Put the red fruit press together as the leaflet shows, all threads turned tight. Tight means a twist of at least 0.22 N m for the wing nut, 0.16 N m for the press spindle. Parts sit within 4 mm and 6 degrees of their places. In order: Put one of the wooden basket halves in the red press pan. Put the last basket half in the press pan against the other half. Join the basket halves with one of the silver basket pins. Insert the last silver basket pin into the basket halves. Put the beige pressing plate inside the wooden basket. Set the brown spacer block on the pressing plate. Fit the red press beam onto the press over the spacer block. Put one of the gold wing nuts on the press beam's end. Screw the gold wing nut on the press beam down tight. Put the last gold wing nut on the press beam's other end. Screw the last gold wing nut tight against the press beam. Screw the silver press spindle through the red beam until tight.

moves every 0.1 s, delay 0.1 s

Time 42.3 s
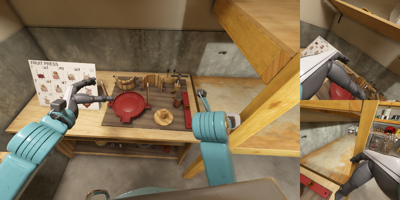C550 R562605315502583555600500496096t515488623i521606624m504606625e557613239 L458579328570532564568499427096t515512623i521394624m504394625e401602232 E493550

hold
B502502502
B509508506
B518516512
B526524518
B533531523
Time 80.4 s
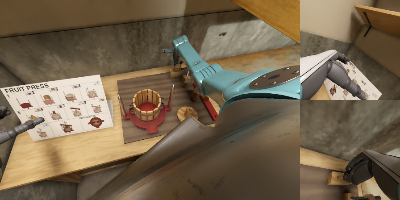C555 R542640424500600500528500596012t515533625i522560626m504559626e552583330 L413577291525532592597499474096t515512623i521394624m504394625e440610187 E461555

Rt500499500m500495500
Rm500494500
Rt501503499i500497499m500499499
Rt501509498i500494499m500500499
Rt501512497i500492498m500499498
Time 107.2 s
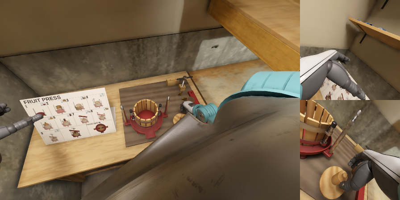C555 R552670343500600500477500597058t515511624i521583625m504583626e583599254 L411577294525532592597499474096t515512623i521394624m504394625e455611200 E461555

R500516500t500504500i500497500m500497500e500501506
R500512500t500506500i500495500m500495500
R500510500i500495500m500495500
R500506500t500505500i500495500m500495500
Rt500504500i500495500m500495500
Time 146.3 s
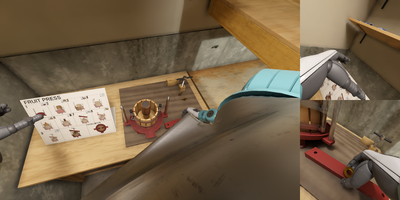C555 R559692346476597492471501596034t515521625i521569626m504570625e590597277 L411578294525532592597499474096t515512623i521394624m504394625e456611199 E461555

R500469501
R498457500t504532490i499478493m500487496
R498448500
R497445500t504532489m501488496
R496445501
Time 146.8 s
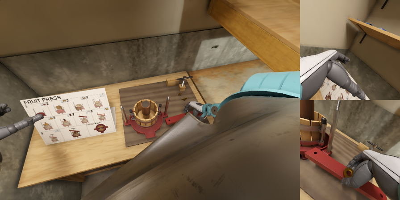C555 R559672346476597492471501596032t515521625i521568626m503568625e600589271 L411578294525532592597499474096t515512623i521394624m504394625e456611199 E461555

R493446501
R490447500e506492488
R487448500e505494491
R483450499e504495496
R477453500501500501500e501498502
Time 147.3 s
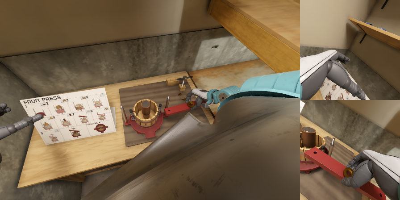C555 R554644346476597492471501596032t515521624i521568626m504569626e604583263 L411577294525532592597499474096t515512623i521394624m504394625e455611199 E461555

R468461500e495507507
R460469499500501501500e488516514
R453478499500502500500e482522519
R450484499500502500500
R449488499
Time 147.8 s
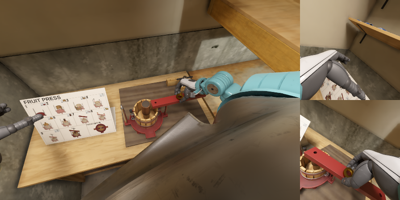C555 R534628345476597493474500596032t515522624i521568626m504569626e600588268 L411577294524532592597499474096t515512623i521394624m504394625e455611199 E461555

R449491499500501501500
R448493499500502501500
R448496499
R451499499500501500500
R456502499501501501500
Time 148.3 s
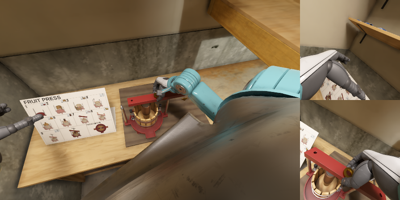C555 R506625345475597494476500597032t515522624i521568626m504569626e582602281 L411577294524532592597499474096t515512623i521394624m504394625e456611199 E461555

R468506499
R482508499
R493505499500500500500
hold
hold
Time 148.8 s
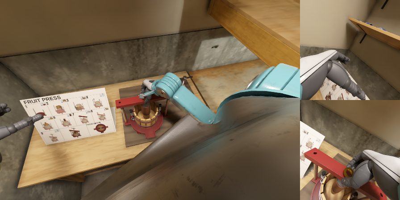C555 R494628345474597495477499597032t515522624i521568626m505569626e569607284 L411577294525532592597499474096t515512623i521394624m504394625e455611199 E461555

hold
R501498501500501499500
R501498501500501498500
R500498501500501498500
R500498500
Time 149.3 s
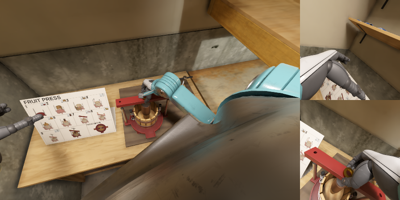C555 R494628345476597495478500598032t515522624i521568626m505569626e568607284 L411577294525532592597499474096t515512623i521394624m504394625e456611199 E461555

hold
hold
R501499499
R500502499
R500504499501500499500
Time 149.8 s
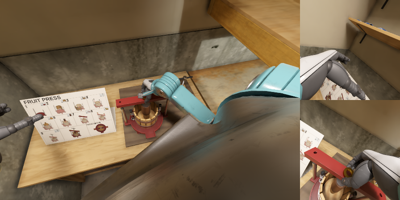C555 R494629345477597495479500598032t515522624i521568626m505569626e568607285 L411577294525532592597499474096t515512623i521394624m504394625e456611199 E461555

R500504499
R500504500
R500504500
R500504500t505532490
R500503500
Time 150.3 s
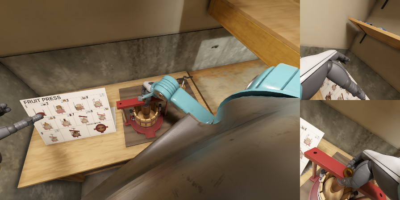C555 R494632345478597496479499598032t515522624i521568626m505569626e568607283 L411577294525532591597499474096t515512623i521394624m504394625e456611199 E461555

R500503500
R501504500
R501504499
R500504499
R500504500
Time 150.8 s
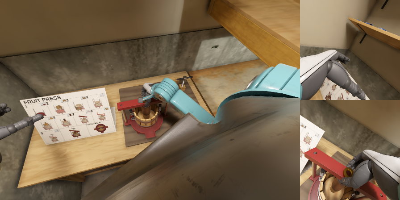C555 R494635345477597496479499598032t515521625i522568626m505569626e569607282 L411577294525532592597499474096t515512623i521394624m504394625e456611199 E461555

R500504500
R500503500
R500501499
hold
hold
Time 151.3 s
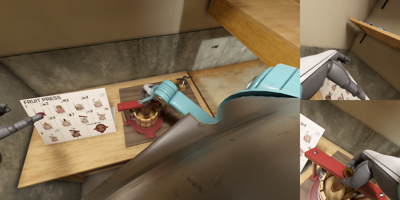C555 R494637345477597496479499598032t515521625i522568626m505569626e569607281 L411577294525532592597499474096t515512623i521394624m504394625e456611199 E461555

Rt504531490i498480493m500489496
R500501500t502515497i499490498m500495499
Rt500499500i501500500m501500500
Ri501501500m500501500
Rt500499500i500502500m500502500
Rt500499500i500502500m500502500
Rt500498500i500503500m500503500
Rt500493500i500509500m500508500
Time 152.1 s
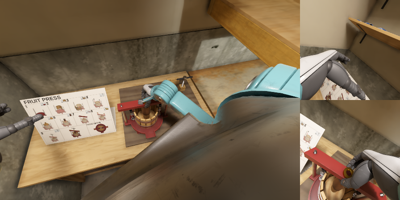C555 R494637345477597496479499598038t515518625i522571626m505571626e569607281 L411577294525532592597499474096t515512623i521394624m504394625e456611199 E461555

Ri500510500m500509500
hold
Rt500499499
Rm499501499
hold
hold
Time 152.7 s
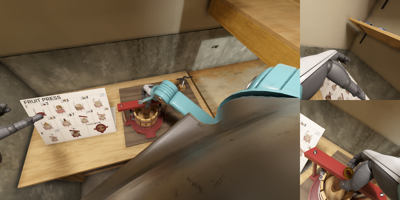C555 R494637345477597496479499598053t515513624i522581626m504580625e569607281 L411577294525532592597499474096t515512623i521394624m504394625e456611199 E461555

hold
R500496500
R500491500
R500488500
R500488500
R500491500
